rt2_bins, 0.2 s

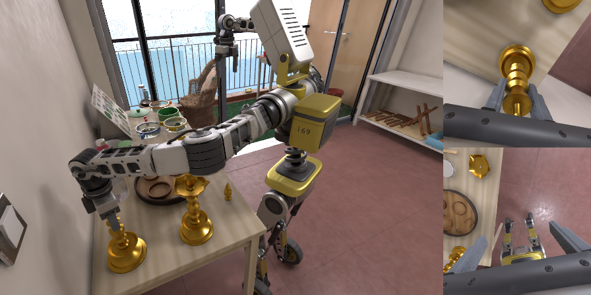R 400 -55 417, 0 0 -100, 0 -100 0, 110. L 218 672 168, 0 0 -100, -99 15 0, 37. Base. Camera -308 772 689, 57 -62 -54, -75 -66 -2

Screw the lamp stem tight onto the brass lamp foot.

0 128 128 128 128 128 128 0 128 128 127 128 128 176 134 128 128 128
